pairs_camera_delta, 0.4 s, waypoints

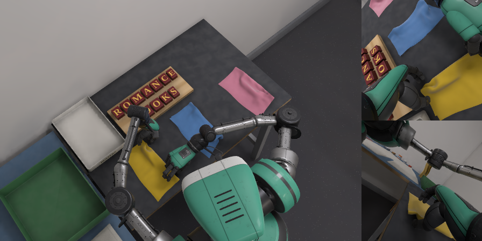R -31 218 1547, -38 67 63, -68 26 -69, 52, tips 14 10 125, 23 77 126, 6 77 125, -10 40 66, -22 39 60. L -148 85 1611, -37 68 64, -69 26 -67, 46, tips 15 -17 124, 24 -77 125, 6 -77 125, -10 -40 66, -22 -39 60. Base. Camera 1520, -4 -44 -90

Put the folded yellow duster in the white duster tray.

R: position x=+10 y=-13 z=-10 rotation rx=+5.4 ry=+5.6 rz=-3.4 grip=-5 thumb thumb_x=+0 thumb_y=+6 thumb_z=+0 index index_x=+0 index_y=+0 index_z=+0 middle middle_x=+0 middle_y=+1 middle_z=+0 ring ring_x=+0 ring_y=+0 ring_z=+0 little little_x=+0 little_y=+1 little_z=-1 | L: position x=+7 y=-12 z=-11 rotation rx=+5.0 ry=+5.6 rz=-2.9 grip=-1 thumb thumb_x=+0 thumb_y=+0 thumb_z=+0 index index_x=+0 index_y=-1 index_z=+0 middle middle_x=+0 middle_y=+0 middle_z=+0 ring ring_x=+0 ring_y=+0 ring_z=-1 little little_x=+0 little_y=+0 little_z=+0 | base forward=+0 left=+0 turn_left=+0.0
